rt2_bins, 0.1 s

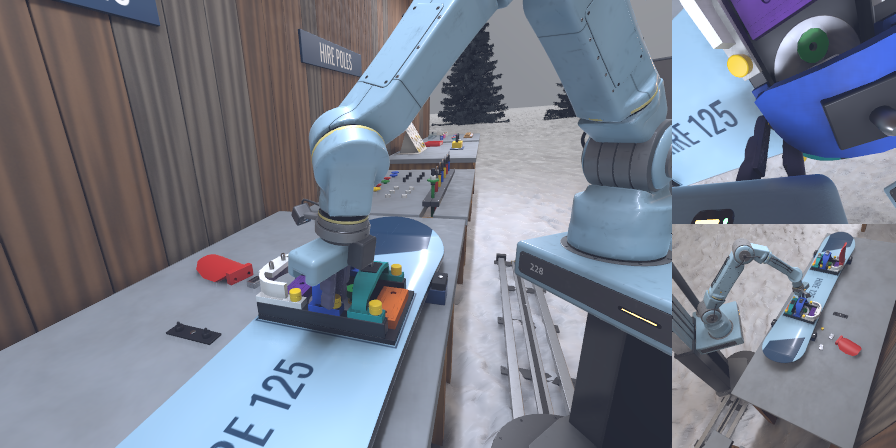R 611 24 97, 9 -14 -99, -82 -58 1, 15. Base. Camera 715 425 325, -25 -92 -30, -96 28 -7

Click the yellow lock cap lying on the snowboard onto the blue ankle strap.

0 128 128 128 128 129 128 164 128 128 128
